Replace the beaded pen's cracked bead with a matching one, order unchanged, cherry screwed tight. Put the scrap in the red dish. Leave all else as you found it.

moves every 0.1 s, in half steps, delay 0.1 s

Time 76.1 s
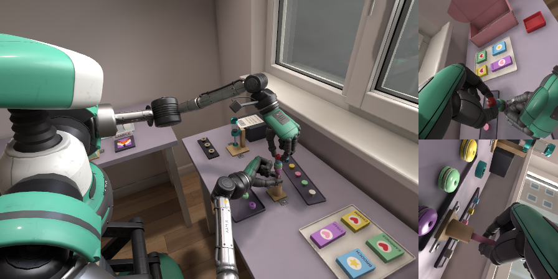C535 R541632371594534503497500600000t516535624i517555625m506545563r490543556l478542551e489610262 L541608373500600500436500577005t515469624i516442625m506456570r490460562l479460556e453588418

Lm500500497r500500497l500500498
Lm500500501r500500501l500500501
Lt500500499i500500499m500500503r500500503l500500502
Lt500505500i501495500m500500504r500500504l500500503
Lt496504500i503496500m500500504r500500503l501500503
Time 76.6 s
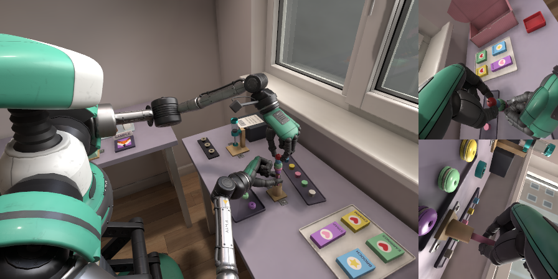C535 R541632371594534503497500600000t516535624i517555625m506545563r490543556l478542551e489610262 L541608373500600500436500577007t515470624i516440625m506456570r491460562l479460556e453588418

Lt492501500i508499500r500500502
Lt488496500i511504500m500499502r500500502l501500502
Lt489494500i510506500m500499502r500500502
Lt495492500i504507500l500500501
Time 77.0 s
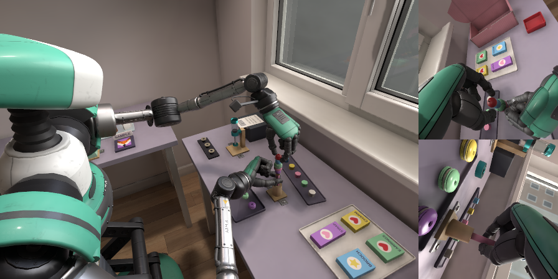C535 R541632371594534503497500600000t516535624i517555625m506545563r490543556l478542551e489610262 L541608373500600500436500577008t505471624i526440625m506456574r491460565l480461559e453588418

Lt504490499i498509498r500500501l500500501
Lt510488499i494512497m500500501r500500501
Lt511493500i494510497l500500501
Lt510494500m500500501r500500501
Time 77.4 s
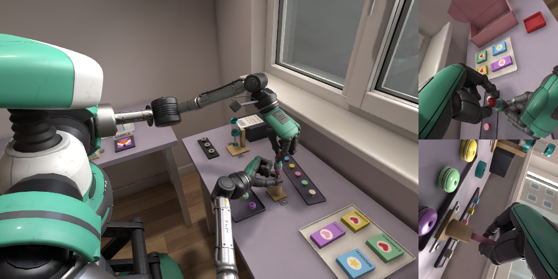C535 R541632371594534503497500600000t516535624i517555625m506545563r490543556l478542551e489610262 L541608373500600500436500577000t504463624i527446625m506455575r491460567l479461560e453588418

Lt510493499i495508496
Lt510492498
Lt511491497i496509495m500500501
Lt511491496i496510495
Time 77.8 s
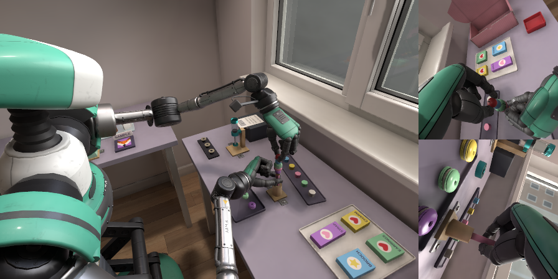C535 R541632371594534503497500600000t516535624i517555625m506545563r490543556l478542551e489610262 L541608373500600500436500577001t507466625i524444626m506456576r491460568l479461560e453588417

Lt510490496i495511495l500500501
Lt509489496r500500501
Lt508487496i498512496
Lt502500500i498500500
